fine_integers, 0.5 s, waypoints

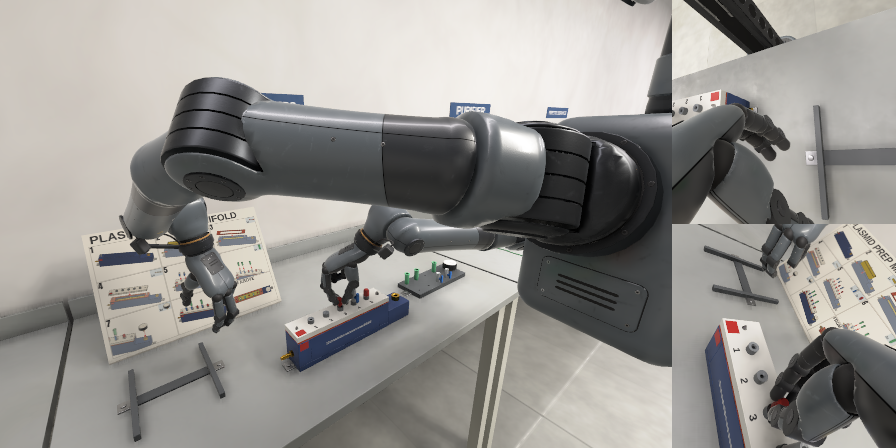R 451 233 118, 1 0 -100, 61 80 1, 3, tips 17 36 123, 24 56 124, 6 56 124, -14 43 56. L 527 515 133, 37 23 -90, 67 60 44, 72, tips 17 -2 124, 28 -91 125, 6 -91 125, -13 -41 67. Base. Camera -87 522 491, 84 -44 -30, -47 -88 -2
45145,23278,11822,10015,29662,71,347,1654,3586,12283,2426,5554,12421,560,5611,12427,-1356,4276,5616,52662,51500,13293,11833,25818,5519,7186,1694,-220,12377,2756,-9053,12488,560,-9059,12476,-1314,-4057,6651,0,0,0

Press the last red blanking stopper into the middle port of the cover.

45140,23215,11053,10016,29662,61,0,1753,4978,11884,2426,4948,12208,560,4888,12104,-1337,4211,5672,52665,51499,13296,11834,25818,5522,7219,1704,-226,12379,2772,-9068,12487,560,-9075,12478,-1333,-4055,6661,4,-2,1
